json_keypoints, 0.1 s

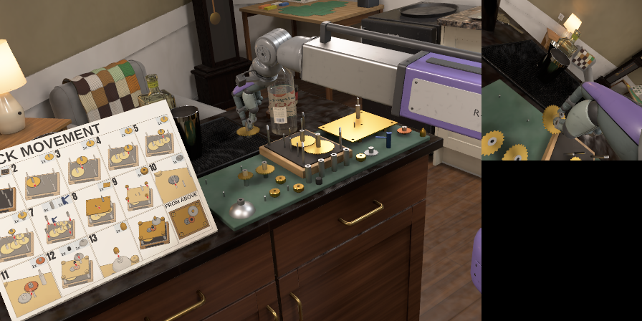R 699 429 134, 0 1 -100, 92 39 0, 0, tips 15 41 122, 16 62 122, 7 33 72, -8 28 65, -17 31 57. Base. Camera -411 626 599, 88 -13 -45, -21 -97 -12
{"arm": {"points": [699.5, 428.3, 253.7, 689.8, 425.5, 133.7, 708.2, 433.4, 133.7], "thumb": [15.4, 40.5, 122.4], "index": [16.0, 62.1, 122.2], "middle": [6.7, 32.5, 71.8], "ring": [-7.9, 28.4, 65.2], "little": [-16.6, 30.7, 57.2]}, "base": [0.0, 0.0, 0.000]}

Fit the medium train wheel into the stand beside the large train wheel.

{"arm": {"points": [719.9, 374.3, 253.5, 709.7, 371.9, 133.5, 729.1, 376.8, 133.4], "thumb": [16.3, 50.2, 118.9], "index": [17.0, 55.6, 120.9], "middle": [6.7, 32.2, 71.0], "ring": [-8.2, 28.5, 63.6], "little": [-15.9, 30.8, 57.9]}}
